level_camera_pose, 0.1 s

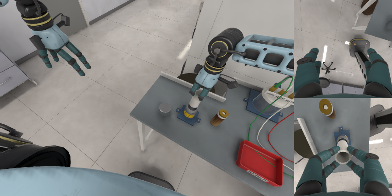R 216 424 320, 1 100 -1, -67 0 -75, 15, tips 20 -14 129, 19 17 130, -19 14 129, -19 -14 130. L -275 301 352, 0 100 0, 96 0 -29, 112, tips 19 66 131, 19 -66 131, -19 -66 131, -19 66 131. Base. Camera 617, 0 82 58, 100 0 0
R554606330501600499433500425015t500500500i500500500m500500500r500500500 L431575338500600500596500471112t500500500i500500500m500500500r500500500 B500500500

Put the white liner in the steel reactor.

R554607330501600500434500424000t497522489i501462474m502466478r502536477
